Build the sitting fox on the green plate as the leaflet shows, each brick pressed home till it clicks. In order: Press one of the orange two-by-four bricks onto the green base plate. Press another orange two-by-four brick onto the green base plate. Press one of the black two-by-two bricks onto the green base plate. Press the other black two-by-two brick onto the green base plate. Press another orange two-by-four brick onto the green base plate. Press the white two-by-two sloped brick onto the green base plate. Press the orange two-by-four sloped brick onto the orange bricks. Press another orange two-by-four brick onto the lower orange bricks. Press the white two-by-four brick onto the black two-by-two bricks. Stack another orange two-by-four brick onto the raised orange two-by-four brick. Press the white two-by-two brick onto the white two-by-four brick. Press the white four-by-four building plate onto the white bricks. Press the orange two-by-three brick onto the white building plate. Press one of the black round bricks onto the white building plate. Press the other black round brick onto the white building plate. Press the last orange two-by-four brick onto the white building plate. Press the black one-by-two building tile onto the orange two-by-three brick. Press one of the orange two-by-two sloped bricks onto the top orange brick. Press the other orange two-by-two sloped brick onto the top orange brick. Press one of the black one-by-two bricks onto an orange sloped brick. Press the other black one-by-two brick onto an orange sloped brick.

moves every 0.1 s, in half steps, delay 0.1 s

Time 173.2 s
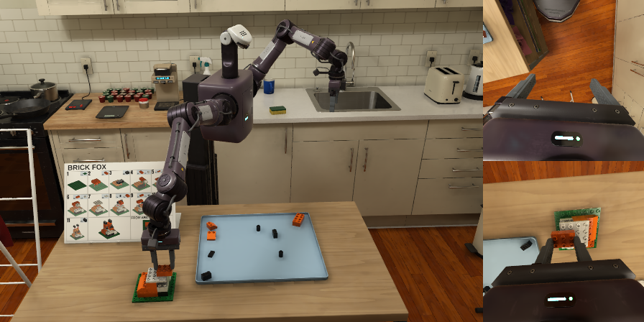C526 R436723521500600499400500495041e448627597 L600661715500600500530500595110e551588774

hold
hold
R498512504
R498498504
R498492504
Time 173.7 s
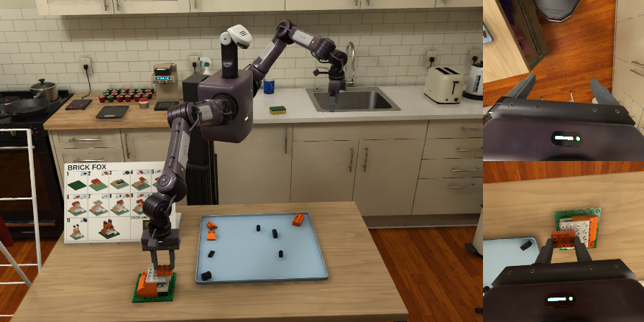C526 R436723521500600499400500495040e448627597 L600661715500600500530500595110e551588774

R498488506
R498486508
hold
R498496506500502500500
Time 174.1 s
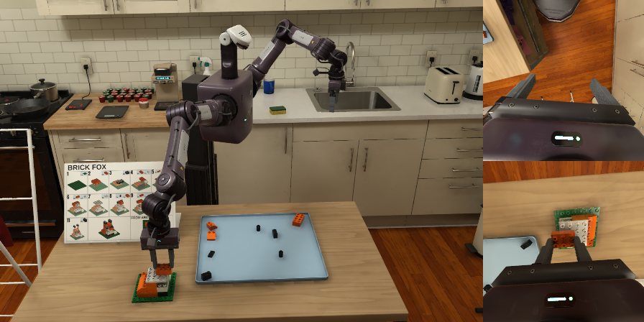C526 R436722521500600500400500495040e448624598 L600661715500600500530500595110e551588775

hold
hold
hold
hold
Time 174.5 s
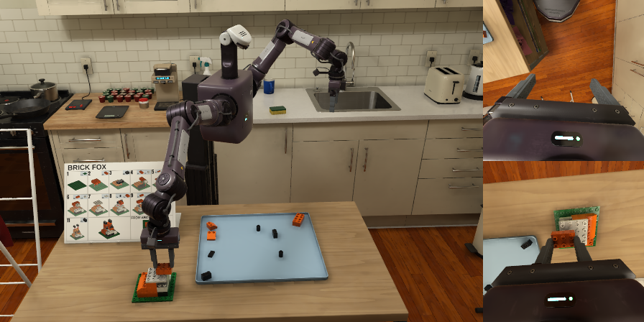C526 R436722521500600500400500496040e448625598 L600661714500600500530500595110e551588775

R498496504
hold
hold
hold
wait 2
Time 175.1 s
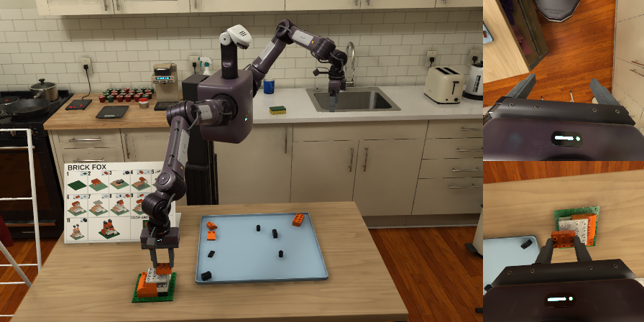C526 R436722521500600500400500496040e448625598 L600661714500600500530500595110e551588775

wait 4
R498502502
R498506502
R498508502
R500504502
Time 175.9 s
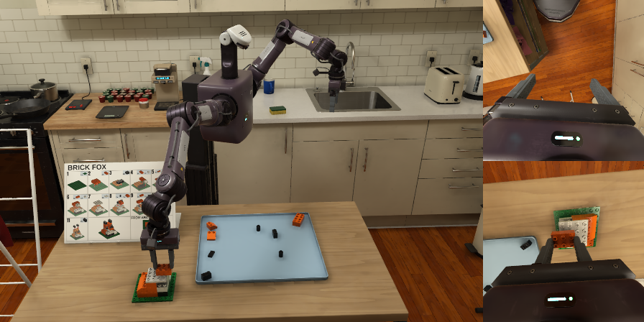C526 R436723521500600500400500496040e448626597 L600661714500600500530500595110e551588775

hold
R498498506
R496498506
R496498504
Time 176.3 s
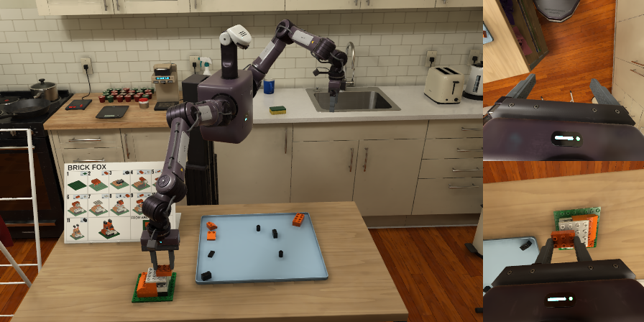C526 R436724521500600500400500496040e448626597 L600661714500600500530500595110e551588775

R498498500
hold
R500498504
R500500506498498500500
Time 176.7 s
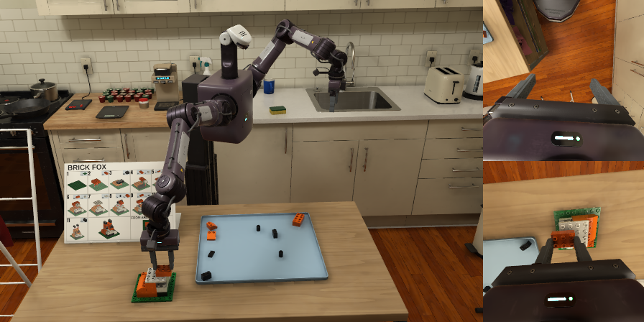C526 R436724521500600500400500496040e448626597 L600661714500600500530500595110e551588775

R500502504
R498506504500500500500
R498510504
R500514504
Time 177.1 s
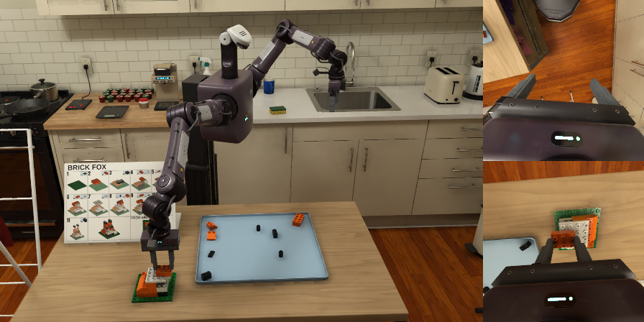C526 R436724521500600499400500495040e448626597 L600661715500600500530500595110e551588775

R500518504
R500518504
R498520504
R498522504
